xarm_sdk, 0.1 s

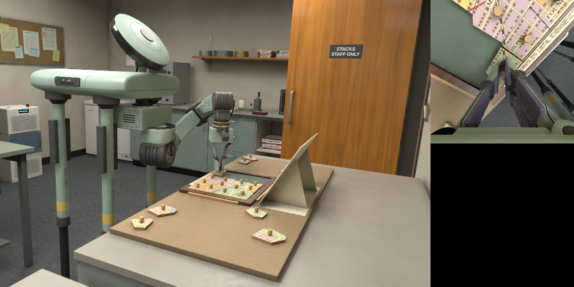R 454 78 61, 0 0 -100, -82 -58 0, 8. Base. Camera 950 -1096 403, -40 90 -20, 91 41 4
arm.set_servo_cartesian([454.1, 78.0, 61.3, -179.7, 0.0, -54.7])
arm.set_gripper_position(56)
base.move(0.0, 0.0, 0.0)

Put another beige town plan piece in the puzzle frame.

arm.set_servo_cartesian([454.1, 78.0, 60.3, -179.7, 0.0, -55.2])
arm.set_gripper_position(1)
